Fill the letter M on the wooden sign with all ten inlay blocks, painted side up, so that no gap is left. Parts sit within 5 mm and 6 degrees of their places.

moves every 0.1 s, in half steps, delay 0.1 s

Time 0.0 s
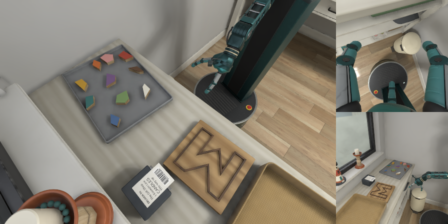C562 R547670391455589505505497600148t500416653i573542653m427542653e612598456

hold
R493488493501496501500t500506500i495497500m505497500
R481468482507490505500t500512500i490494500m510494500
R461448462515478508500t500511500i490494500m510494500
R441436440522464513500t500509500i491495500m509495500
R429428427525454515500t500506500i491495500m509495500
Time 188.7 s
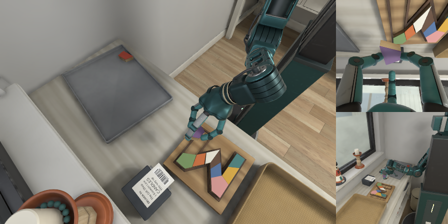C562 R523631300458582461532473409050t500469653i526515653m467519653e576597366

R510578498516500481500
R503552499
R501524503
R501506503
hold
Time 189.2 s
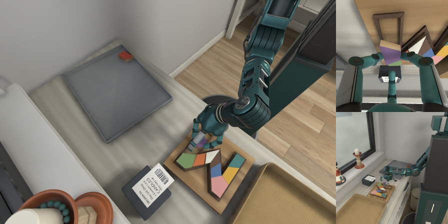C562 R527648300469590471530480407050t500469652i526515653m467519653e574594362

hold
hold
hold
R500500500
hold
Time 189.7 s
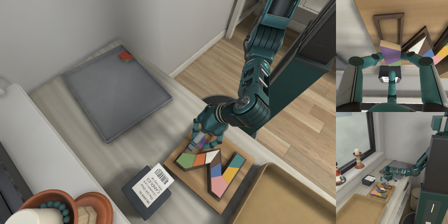C562 R527648300469590470530480407050t500469652i526515653m467519653e574594362

hold
hold
R500504500503500499500
R500508500
R501510503
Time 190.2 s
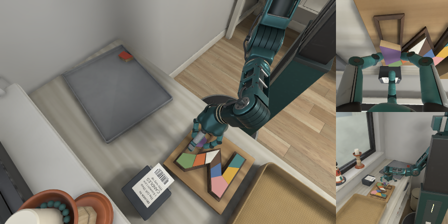C562 R527649300470591472530481407050t500469652i526515653m467519653e574594362

R501512503
R501512503503500499500
R501510503
R502510501
R502512501
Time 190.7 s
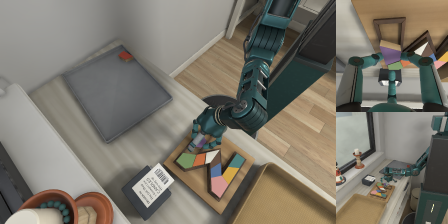C562 R527652300470591473530482406050t500469652i526515653m467519653e574593361

R500508500
R498506499
R498506499
R500506500
R500504500
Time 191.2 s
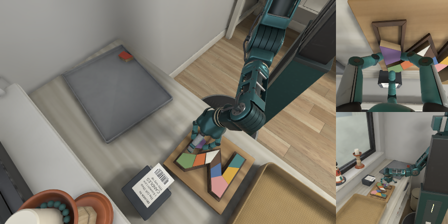C562 R527654300470591473530482406050t500469652i526515653m467519653e574593361

hold
hold
Rt500496500i503502500
Rt500495500
hold
Rt500497500i503502500
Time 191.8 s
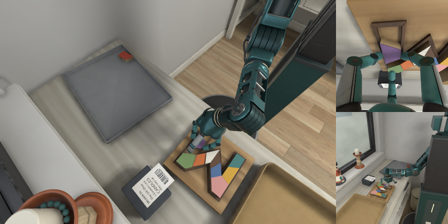C562 R527655300470591473530482406054t500465653i529516653m467519653e574593361

Ri502501500
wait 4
R500488500t500495500i506503500m497502500
R500476500t500489500i511506500m492504500
R499464502t500485500i514508500m489507500
R502462505499502502500
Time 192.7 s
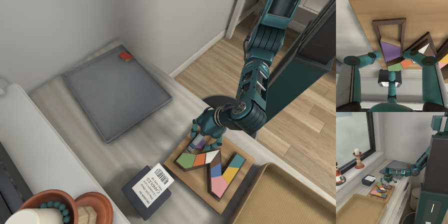C562 R527652300470591473530482406065t500459653i535520653m464521653e574593361

R502472523491508509500
R503488546482516520500
R505502569473524534500
R508506577470528541500
R509508566475522535500
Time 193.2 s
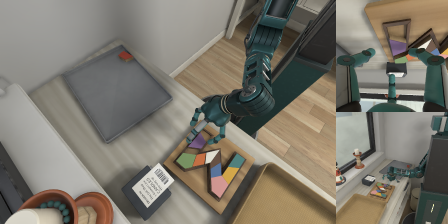C562 R527647308454582466523474406087t500448653i545526653m455526653e580600373

R507508543483514523500
R501506521492508512500
hold
hold
R500502500500500500500
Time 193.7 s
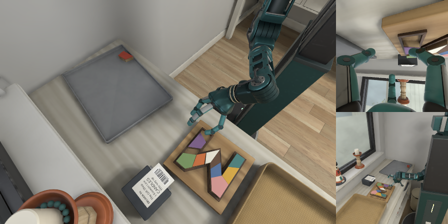C562 R528648319436567463517465408088t500448653i545526653m455526653e586605387

hold
hold
R501510498
R502522496
R501526498
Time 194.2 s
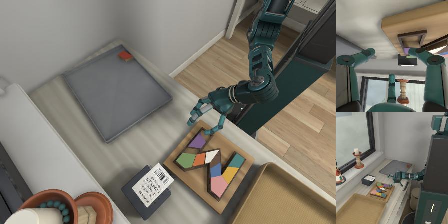C562 R528649319436567463517465408088t500448653i545526653m455526653e586605387

R500522500
R498514499
R496508498
R493504492
R489502486
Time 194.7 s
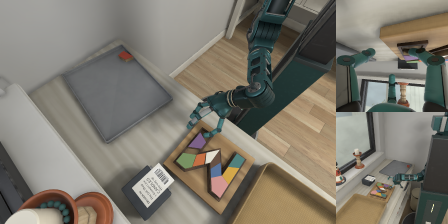C562 R528653318436567463517465408088t500448653i545526653m455526653e585605387

R487500485
R491500487
R492500488
R493498486
R492498485
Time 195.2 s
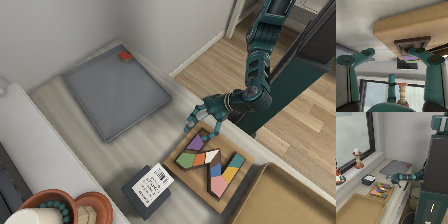C562 R525654315436567463517465408088t500448653i545526653m455526653e584604383

R492500485
R491500487
R492500488
hold
hold
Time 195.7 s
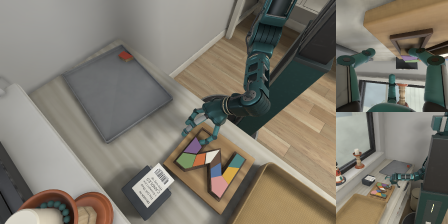C562 R523654311436567463517465408088t500448653i545526653m455526653e583603379

hold
R504500502
hold
hold
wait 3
R499492502
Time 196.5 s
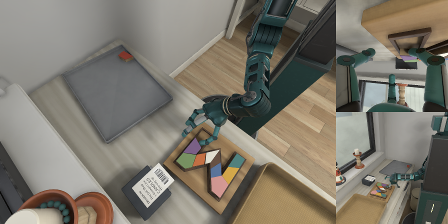C562 R523654311436567463517465408088t500448653i545526653m455526653e583602379

R501482503498498499500
R501468503
R498456504498502499500
R482452511488518492500
R460454519474534486500
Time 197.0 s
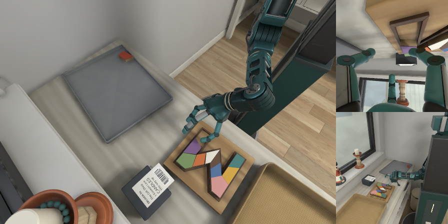C562 R523646312436567463515463408088t500448653i545526653m455526653e583603380

R443458527461548480500
R434460533454556476500
R430462540450560475500
R431466545450560475500
R434468547449560476500
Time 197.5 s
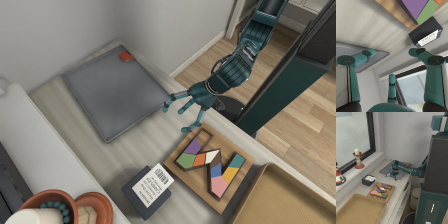C562 R507635320433567468466434434088t500448653i545526653m455526653e576602380

R435468549448560478500
R436468552448560478500
R437470555448560478500
R439472555448560480500
R442472559449560483500
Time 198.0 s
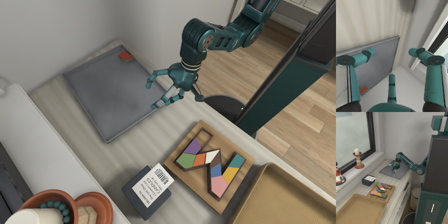C562 R490627334431567474431428499088t500448653i545526653m455526653e567601385

R444472562449560483500
R446472563446560484500
R447472566446562484500
R450474569447562486500
R451472572446560488500
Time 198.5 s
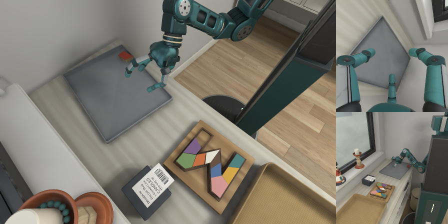C562 R475620351429567481440456567088t500448653i545526653m455526653e562601393

R454474576446560488500
R457474577446560488500
R459474578445560490500
R463474580444562492500
R465474581446562493500
